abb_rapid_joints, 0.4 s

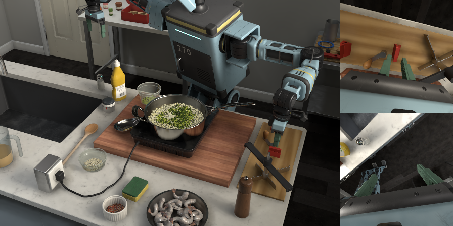R joints 27 105 4 111 110 -98 22, 339 -486 249, 0 0 -100, 0 -100 0, 110. L joints 94 107 -84 101 -87 83 -76, 270 641 85, 1 -1 -100, 94 35 1, 27. Torso joints 479. Base. Camera 1527 1280 1152, -58 -59 -57, -71 70 0
T_ROB_R: MoveAbsJ [27.2,105.2,4.3,111.4,109.7,-98.2,22.1], vmax, fine, tool0;
T_ROB_R: g_MoveTo 110.0;
T_ROB_L: MoveAbsJ [93.6,107.0,-83.7,100.7,-87.1,82.9,-75.6], vmax, fine, tool0;
T_ROB_L: g_MoveTo 26.9;
Set_torso [478.5];
Set_base [0.0,0.0,0.0];

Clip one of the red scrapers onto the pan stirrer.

T_ROB_L: MoveAbsJ [93.4,107.0,-83.9,100.5,-87.1,82.5,-75.8], vmax, fine, tool0;
Set_base [-0.2,0.1,0.0];
